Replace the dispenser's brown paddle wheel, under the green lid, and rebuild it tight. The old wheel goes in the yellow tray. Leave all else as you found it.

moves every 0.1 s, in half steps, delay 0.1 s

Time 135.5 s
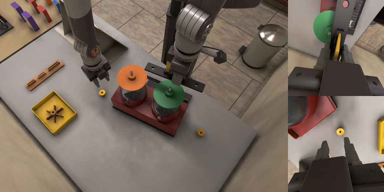C564 R450684355500600501424501435039e461560371 L522637333501600500544500590029e554528367

R478584511497474501500 L426518516499502502500
R484562510497482501500 L456524511
R492536507499490502500 L481520506
R501512503
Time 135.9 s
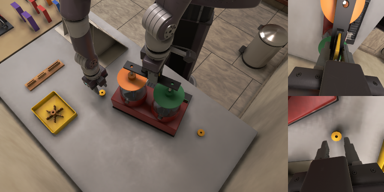C564 R445702358501600500437501422039e456577372 L506641336501600500545500589029e544534367

hold
hold
hold
hold
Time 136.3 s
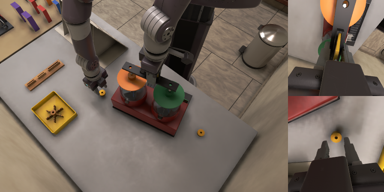C564 R445704358500600500438500421039e456579372 L505642336500600500545500589029e544535367

hold
L504500500
R504498500
L504498502
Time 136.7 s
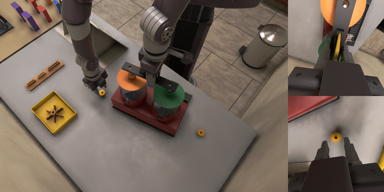C564 R445704358500600500438500421039e456579372 L505642336500600500545500589029e544535367

R502498501
hold
hold
L504500502
L506502501
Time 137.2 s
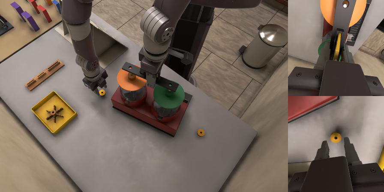C564 R445704358500600500438500421039e456580372 L505643336500600500545500589029e544535367

L506502501
L506502501
L505504503
L504504502
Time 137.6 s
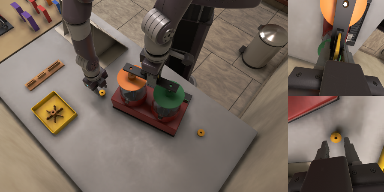C564 R445704358500600500438500421039e456580372 L506644336500600500545500589029e544536367

L502506501
L502510501
L504510502
L504506502
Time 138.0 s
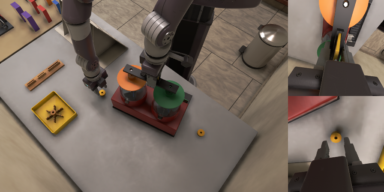C564 R445704358500600500438500421039e456580372 L506646336500600500545500589029e543537366

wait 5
L504498502
hold
hold
L504502502502502501500
